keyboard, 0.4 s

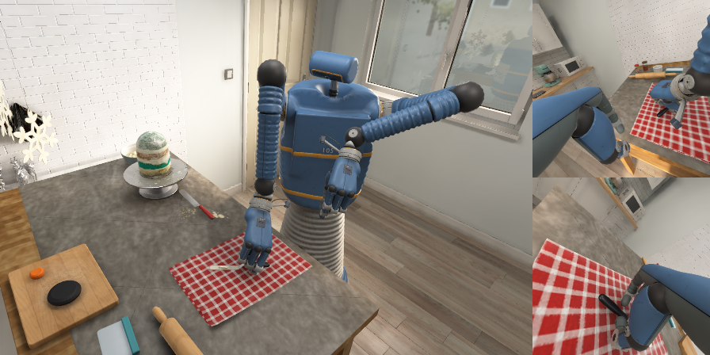R -19 945 945, -33 94 -10, 13 -6 -99, 15, tips 29 46 175, 31 104 178, 11 70 119, -18 64 107. L 263 767 1079, -26 96 -3, 11 6 99, 10, tips 26 -50 198, 29 -100 200, 11 -70 120, -18 -65 107. Camera 960, 2 50 86, 100 -5 0

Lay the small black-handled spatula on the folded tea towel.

R> a5 r52 w21 z12 thumb 0 -8 1 index -1 8 0
